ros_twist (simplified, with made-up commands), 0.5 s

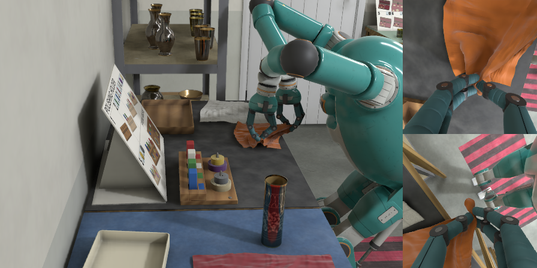R 273 -47 9, -14 -3 -99, -92 36 12, 0, tips 0 -1 144, 12 12 144, -12 9 147. L 406 140 40, 15 2 -99, -98 -9 -15, 0, tips 0 18 143, 12 8 142, -12 8 143. Base. Camera 525 1621 661, 4 -92 -38, -100 -4 1

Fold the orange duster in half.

right_twist: {linear: {x: 0.042, y: 0.007, z: 0.084}, angular: {x: 0.01, y: -0.10, z: -0.20}}
right_gripper: {position: 0.000}
right_thumb: {thumb_x: 0.000, thumb_y: 0.000, thumb_z: 0.000}
right_index: {index_x: 0.000, index_y: 0.000, index_z: 0.000}
right_middle: {middle_x: 0.000, middle_y: 0.000, middle_z: 0.000}
left_twist: {linear: {x: 0.011, y: 0.019, z: 0.007}, angular: {x: 0.00, y: 0.00, z: 0.00}}
left_gripper: {position: 0.000}
left_thumb: {thumb_x: 0.000, thumb_y: 0.000, thumb_z: 0.000}
left_index: {index_x: 0.000, index_y: 0.000, index_z: 0.000}
left_middle: {middle_x: 0.000, middle_y: 0.000, middle_z: 0.000}
cmd_vel: {linear: {x: 0.001, y: 0.000}, angular: {z: 0.000}}
